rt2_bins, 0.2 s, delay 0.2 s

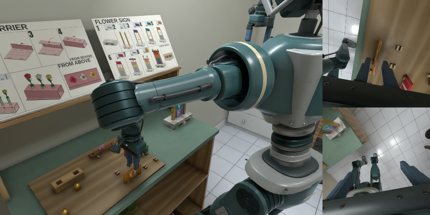R 355 -219 465, 0 0 -100, 0 -100 0, 110. L 255 448 78, 0 1 -100, 93 36 0, 28. Base. Camera -320 621 639, 79 -40 -47, -45 -89 1

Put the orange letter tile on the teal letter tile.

0 128 128 128 128 128 128 0 129 127 120 128 128 128 190 128 128 128
